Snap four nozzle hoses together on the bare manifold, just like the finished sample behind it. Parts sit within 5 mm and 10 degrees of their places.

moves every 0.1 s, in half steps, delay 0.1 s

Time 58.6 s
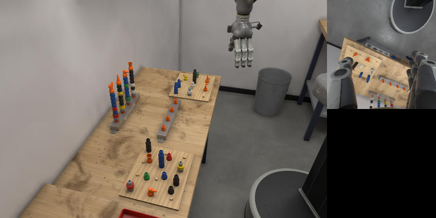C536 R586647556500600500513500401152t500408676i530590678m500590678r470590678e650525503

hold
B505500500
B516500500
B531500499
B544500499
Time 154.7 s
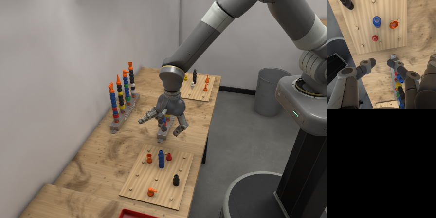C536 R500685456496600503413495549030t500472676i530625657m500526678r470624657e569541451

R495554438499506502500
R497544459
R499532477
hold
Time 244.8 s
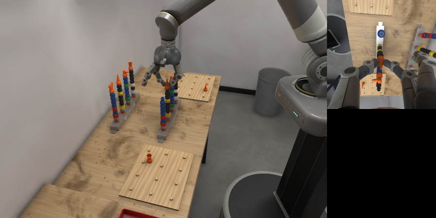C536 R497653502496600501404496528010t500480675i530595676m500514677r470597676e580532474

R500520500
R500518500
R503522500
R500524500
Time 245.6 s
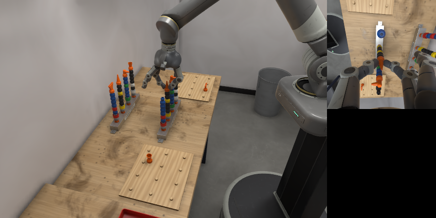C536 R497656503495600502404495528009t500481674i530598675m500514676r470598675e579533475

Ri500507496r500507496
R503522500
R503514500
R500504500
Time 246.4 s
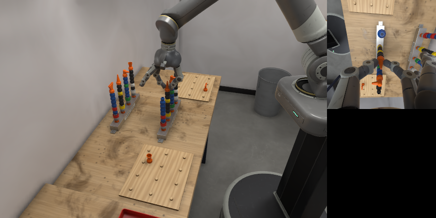C536 R498655503496600501404496528011t500480676i530608670m500514677r470607670e579533474

Rt500507497i500494503m500490496r500494503
Rt500508497i500493504m500489496r500493504
Rt500506498i500496502m500492497r500495503
R501500498t500502500i500501500m500497499r500501499
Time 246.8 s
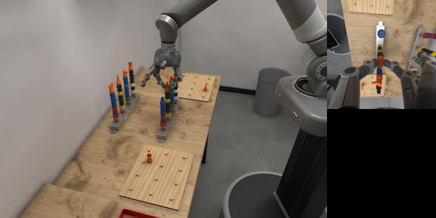C536 R497655503496600501404496528009t500480675i530601673m500513677r470601673e579533474

R501502498t500499500i500504498m500501500r500505497
R500502500t500497500m500502500r500505497
Rt500496500m500503500
Rt500495500i500501499m500504500
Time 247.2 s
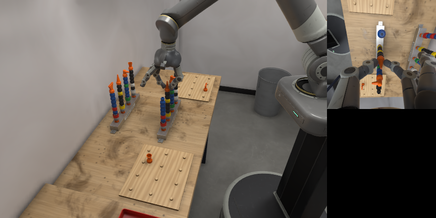C536 R497655503496600501404495528013t500479676i530604672m500515678r470604671e579533474

Rt500495500i500510493m500507500r500510494
Rt500498500i500515490r500515490
R502496501r500515489
R503478502i500510493r500511492
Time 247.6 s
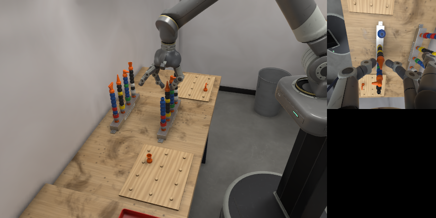C536 R497656503496600501404495528023t500474676i530611667m500521678r470612667e579533475

R508458510i500507494r500507495
R522450535500498500500i500506495r500504497
R538456564500496500500r500501499
R549476583500496500500r500501499
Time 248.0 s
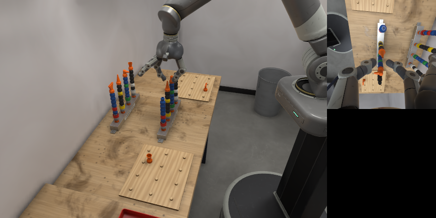C536 R501647508495600502404495527024t500474676i530623658m500522678r470624658e584530475

R554494590499496502500
R557506589500496500500
R557512589502496501500
R555520588502496501500
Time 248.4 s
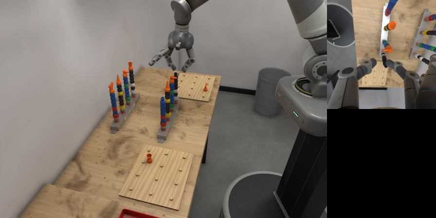C536 R513646527494600501403494524024t500474676i530625657m500522678r470623659e590528481

R553524588500496500500
R553528588500494500500
R554530587500494503500
R555534585r500502498
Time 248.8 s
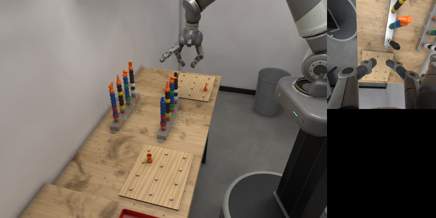C536 R524650544494600501402494520024t500474676i530625657m500522678r470623659e592529489

R553536584502498501500
R551540585502496501500
R549542583502496501500
R553544581502496501500r500503497
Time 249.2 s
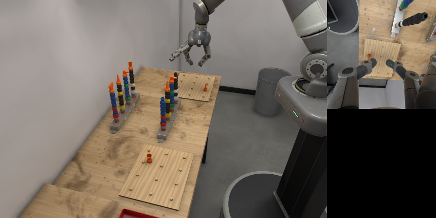C536 R535659563492600501402492517024t500474676i530625657m500522678r470623659e593533500

R551546580500496503500
R550550579500496503500
R548554578502496501500
R544560573502496501500
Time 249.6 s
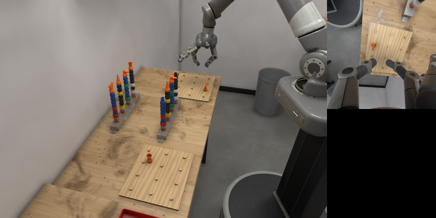C536 R548671583491600500401491513024t500474676i530625657m500522678r470622659e594540514

R542564569503496502500
R539570562503496502500
R533572550
R520562531502498501500
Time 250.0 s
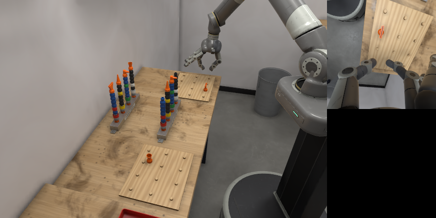C536 R557686598490600501401490510024t500474676i530625657m500522678r470622659e596551527

R508546513
R502524504
R502506501502500501500
R500500500
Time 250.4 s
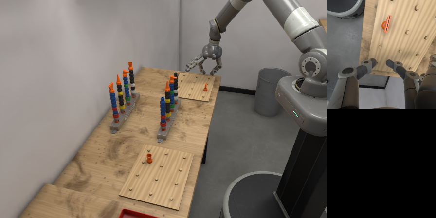C536 R559694601490599501401490509024t500474676i530625657m500522678r470622659e596559534

hold
R500498497t500501500r500502498
R498482489500504500500r500504497
R494466477500506500500
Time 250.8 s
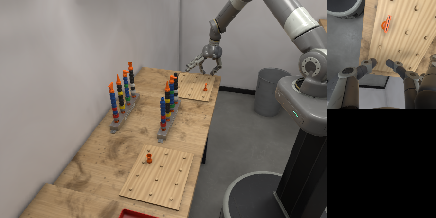C536 R559694601490599501401490510024t500475676i530625657m500522678r470622660e596558533

R488464448500512500500r500503497
R482478421500518500500r500501499
R479498412500518500500
R481518416498516499500
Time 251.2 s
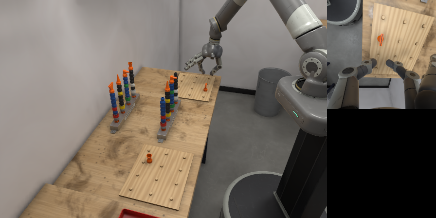C536 R556688588489599503403489520024t500475676i530625657m500522678r470625656e595549525

R489530443498512499500
R495532469498508499500
R498522486
hold
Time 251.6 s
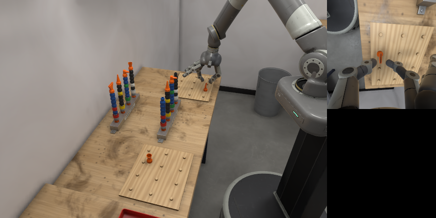C536 R554693577490599503405490528024t500475676i530625657m500522678r470625657e591548520

hold
hold
R500514500
R500526500500498500500
R500534500
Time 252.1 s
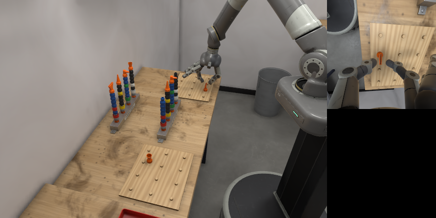C536 R554694577490599503405490528024t500475676i530625657m500522678r470625657e590549521

R500532503502498501500
R500528500
R501520498
hold
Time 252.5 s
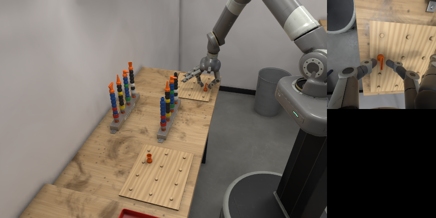C536 R554702577490599503404489527024t500475676i530625657m500522678r470625657e589553524

R500502500
R500500500
hold
Rt500504500m500497500
Rt500505500m500496500
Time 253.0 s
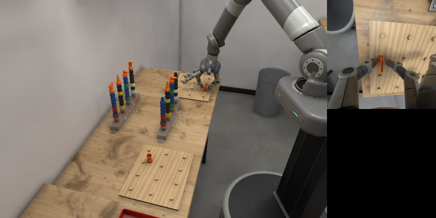C536 R554703577490599503404489527024t500475676i530625657m500522678r470625657e589554525

hold
Rt500505500m500496500
Rt500505500m500496500
Rt500505500m500496500
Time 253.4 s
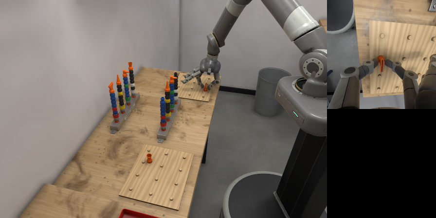C536 R554703577490599503404489527015t500480676i530625657m500519678r470625657e589554525

Rt500505500m500496500
Rt500505500m500496500
Rt500505500m500496500
Rt500501499m500498499r500499501
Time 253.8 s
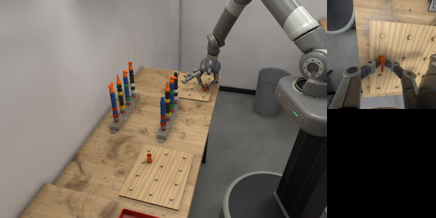C536 R554703577490599503404489527006t500485676i530625657m500515678r470625657e589554525

Rt500503498i500496504m500493497r500495504
Rt500506497i500493506m500489495r500493506
R500498500t500507497i500493506r500493506
R498480499t500507497i500492506m500490496r500492506
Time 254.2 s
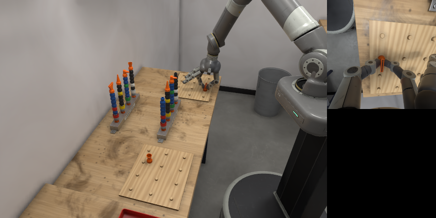C536 R554703577490599503404489527005t500485676i530623658m500514678r470622659e589554525

R498458499i500492506m500490496r500492506
R496430492i500492506r500492506
R492412487i500492505r500492505
R484404477i500492505r500492505
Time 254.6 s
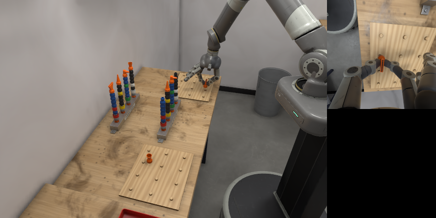C536 R553694576489599503404489527003t500486675i530613667m500513677r470612667e591548521

R478404465i500492505r500492505
R471408455i500492505r500492505
R466414447
R461420441
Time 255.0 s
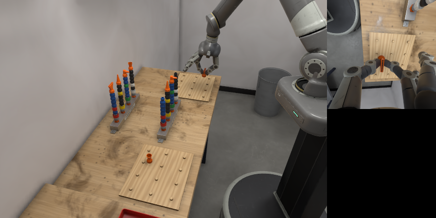C536 R549676570489599504404489527003t500486675i530605672m500513677r470604672e594536507

R457428436
R453434431
R451438427
R449444423
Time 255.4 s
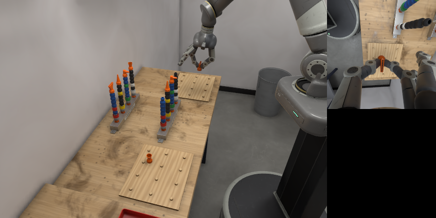C536 R541659557489599504404489527003t500486675i530600675m500513677r470599675e597527493

R449450420
R447456419
R445460418498502499500
R444466416
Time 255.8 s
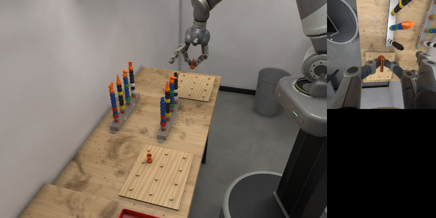C536 R528646537490599503404489527003t500486675i530600675m500513677r470599675e600523483

R445470415
R446476413
R445480412
R440486411
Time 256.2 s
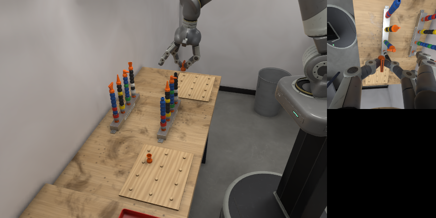C536 R516639519490599503405490528003t500486675i530600675m500513677r470599675e599522476

R440494411
R443502411
R445514412
R450532421
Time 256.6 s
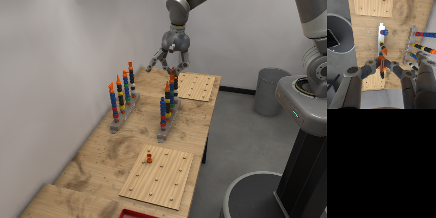C536 R503637499490599503405490528003t500486675i530600675m500513677r470599675e594524471

R457548436
R473550462
R490544483
R500526497
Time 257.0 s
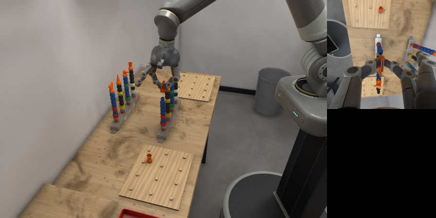C536 R493646485491600503404490528003t500486675i530600675m500513677r470599675e584529467

hold
hold
hold
hold
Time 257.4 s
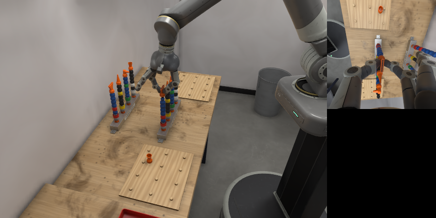C536 R493650484490599503404490528003t500486675i530600675m500513677r470599675e583530467

hold
R500506500498500499500
R500512500498498499500
R500518500498498499500
R500520500
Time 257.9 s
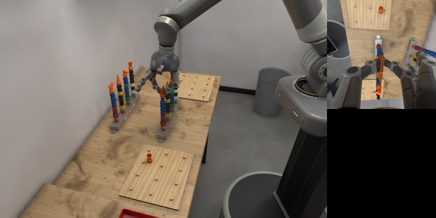C536 R493651485491600502404490527003t500486675i530600675m500513677r470599675e582530468

R500522500
R500520500
R500518500
R502522501
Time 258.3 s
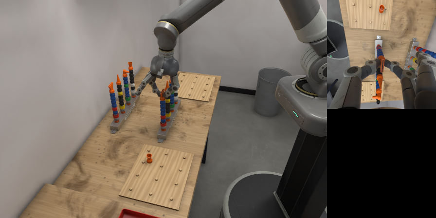C536 R493655484491600502404491527003t500487675i530600675m500513677r470599675e580531468

R502524501t500505498m500491497
R501526498t500503499i500502498m500493498r500502498
Ri500504497r500504497
Ri500505497r500505496
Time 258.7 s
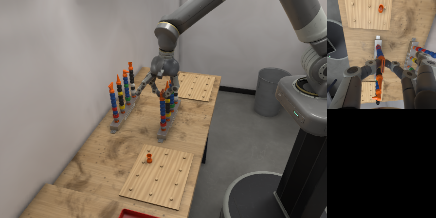C536 R493655485490599502404490527003t500487674i530600675m500514677r470599675e580532468

Ri500505497m500493499r500506497
hold
R503522500i500503498r500503498
R503514500
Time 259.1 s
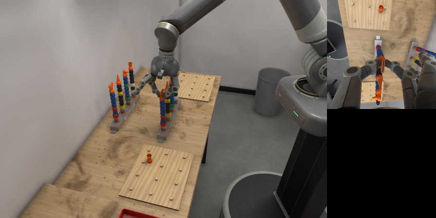C536 R493655484490599502404490527003t500487674i530605671m500514677r470606671e580532468

R502504501
R500498500
R500494500
R500494500t500505498i500499500m500492497r500500501
